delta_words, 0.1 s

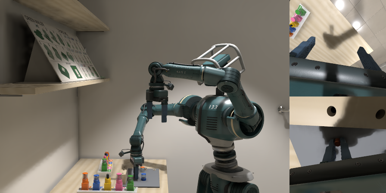R -50 600 1903, 0 100 1, -25 -1 97, 15. L 51 196 1434, 0 100 0, 48 0 -88, 110. Base. Camera 1485, 0 7 100, 100 0 0

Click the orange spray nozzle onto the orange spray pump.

R left 4 up 28 away 4 tipaway 0 close 14 L right 0 B500500500
